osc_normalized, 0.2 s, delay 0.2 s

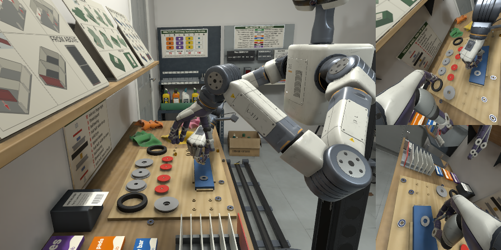R 481 53 89, 3 5 -100, 59 80 5, 0, tips 18 35 106, 19 53 108, 7 45 63, -11 43 56, -22 42 51. L 514 240 243, 0 0 -100, -74 67 0, 96, tips 15 12 123, 21 -106 124, 4 -106 125, -13 -107 122, -28 -104 102. Base. Camera 550 966 522, -2 -96 -29, -100 3 -2

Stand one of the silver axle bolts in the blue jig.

[0.001, 0.001, -0.068, 0.000, 0.000, 0.000, 1.00, 0.000, 0.000, 0.000, 0.000, 0.000, 0.000, 0.000, 0.000, 0.000, 0.000, 0.000, 0.000, 0.000, 0.000, 0.000, 0.000, 0.000, 0.000, 0.000, 0.000, 0.000, -1.00, 0.000, 0.000, 0.000, 0.000, 0.000, 0.000, 0.000, 0.000, 0.000, 0.000, 0.000, 0.000, 0.000, 0.000, 0.000, 0.000, 0.000, 0.000]
